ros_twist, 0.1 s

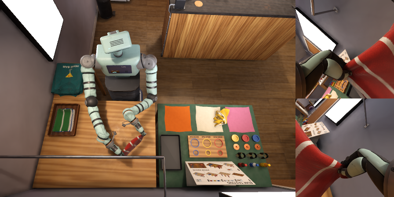R 718 19 256, 39 36 -85, 63 57 53, 0, tips 13 30 105, 20 39 105, 5 39 105. L 577 175 254, 39 36 -85, -63 -56 -53, 0, tips 14 -28 104, 18 -40 105, 6 -38 106. Base. Camera 770 144 1495, -37 6 -93, 4 100 4

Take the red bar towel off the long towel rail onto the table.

right_twist: {linear: {x: 0.007, y: 0.007, z: -0.086}, angular: {x: 0.00, y: 0.00, z: 0.00}}
right_gripper: {position: 0.000}
right_thumb: {thumb_x: 0.000, thumb_y: 0.000, thumb_z: 0.000}
right_index: {index_x: 0.000, index_y: 0.000, index_z: 0.000}
right_middle: {middle_x: 0.000, middle_y: 0.000, middle_z: 0.000}
left_twist: {linear: {x: 0.011, y: 0.008, z: -0.077}, angular: {x: 0.00, y: 0.00, z: 0.00}}
left_gripper: {position: 0.000}
left_thumb: {thumb_x: 0.000, thumb_y: 0.000, thumb_z: 0.000}
left_index: {index_x: 0.000, index_y: 0.000, index_z: 0.000}
left_middle: {middle_x: 0.000, middle_y: 0.000, middle_z: 0.000}
cmd_vel: {linear: {x: 0.000, y: 0.000}, angular: {z: 0.00}}
